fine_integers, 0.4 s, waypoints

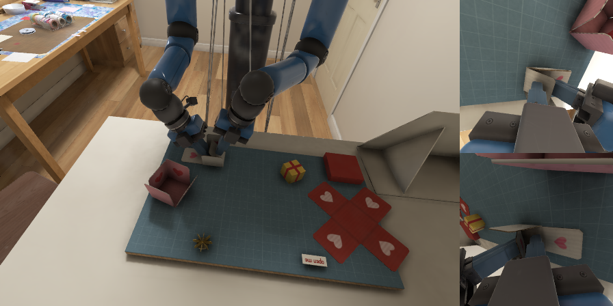R 394 -80 35, 0 55 -84, 0 -84 -55, 0. L 392 -41 59, 0 -34 -94, 1 -94 34, 0. Base. Camera 849 10 537, -68 -3 -73, -12 99 6
39399,-7995,3470,-25641,-61,22,0,39230,-4081,5872,27980,99,49,0,0,0,0

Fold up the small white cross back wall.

39442,-13120,9871,-25684,-182,63,14,39300,-4945,4492,29381,125,-49,126,10,-12,-4
